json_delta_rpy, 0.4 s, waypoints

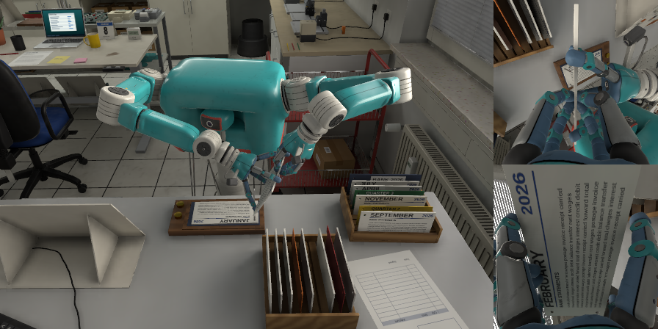R 420 231 950, 7 89 -46, -73 -27 -63, 126, tips 0 -88 113, 90 0 113, 0 90 113, -88 0 114. L 421 247 1002, -4 -50 -87, 65 -67 35, 4, tips 0 9 122, 9 0 122, 0 -9 123, -9 0 123. Base. Camera 1230 325 1583, -80 -17 -57, -19 98 -2

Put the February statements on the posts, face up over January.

{"right": {"position": {"x": 0.6, "y": 1.5, "z": 0.0}, "rotation": {"roll": 0.2, "pitch": -0.2, "yaw": -0.1}, "thumb": {"thumb_x": 0.0, "thumb_y": 10.5, "thumb_z": 6.9}, "index": {"index_x": -15.7, "index_y": 0.0, "index_z": 8.9}, "middle": {"middle_x": 0.0, "middle_y": -16.0, "middle_z": 8.5}, "ring": {"ring_x": 16.2, "ring_y": 0.0, "ring_z": 8.9}}, "left": {"position": {"x": -0.6, "y": 0.1, "z": 1.3}, "rotation": {"roll": 0.0, "pitch": 0.0, "yaw": -0.1}, "grip": 0.00, "thumb": {"thumb_x": 0.0, "thumb_y": -8.7, "thumb_z": -4.9}, "index": {"index_x": -12.3, "index_y": 0.0, "index_z": -7.6}, "middle": {"middle_x": -1.0, "middle_y": 14.1, "middle_z": -8.1}, "ring": {"ring_x": 14.4, "ring_y": 0.0, "ring_z": -8.4}}}
